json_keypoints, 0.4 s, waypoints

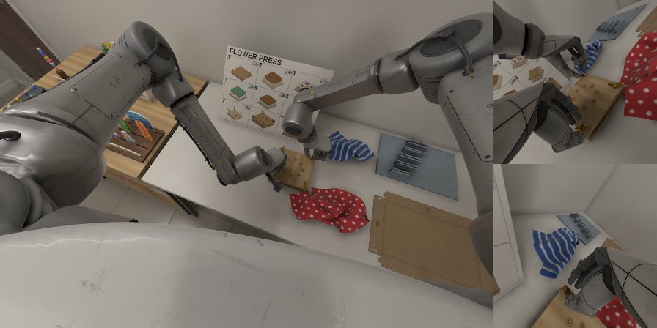R 560 -165 68, 0 0 -100, 8 -100 0, 19, tips 16 33 134, 25 68 135, 7 69 136, -11 43 71. L 456 -23 69, 0 0 -100, -87 49 0, 19, tips 16 -33 134, 25 -68 135, 7 -68 135, -11 -44 71. Base. Camera 121 12 735, 46 9 -88, 19 -98 0
{"right": {"points": [559.8, -165.0, 187.5, 558.1, -145.0, 67.6, 561.1, -184.3, 67.5], "thumb": [15.7, 32.9, 133.8], "index": [25.4, 68.2, 135.5], "middle": [6.9, 68.8, 135.5], "ring": [-10.6, 43.2, 70.9]}, "left": {"points": [455.4, -23.6, 189.0, 438.5, -13.7, 69.0, 472.5, -33.0, 69.0], "thumb": [15.7, -32.9, 134.0], "index": [25.3, -68.3, 135.2], "middle": [7.3, -68.1, 135.3], "ring": [-10.7, -43.6, 71.0]}, "base": [0.0, 0.0, 0.000]}

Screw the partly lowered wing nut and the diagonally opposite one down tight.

{"right": {"points": [558.9, -165.4, 180.5, 559.4, -145.7, 60.6, 558.0, -184.7, 60.5], "thumb": [15.5, 33.4, 133.9], "index": [25.4, 68.1, 135.6], "middle": [6.0, 68.1, 135.5], "ring": [-10.6, 43.4, 70.2]}, "left": {"points": [455.4, -24.1, 181.8, 439.4, -12.4, 61.8, 472.0, -35.1, 61.9], "thumb": [15.4, -32.3, 134.1], "index": [26.2, -68.6, 135.5], "middle": [7.5, -68.6, 135.5], "ring": [-10.7, -43.7, 70.7]}, "base": [-0.2, -0.1, 0.000]}
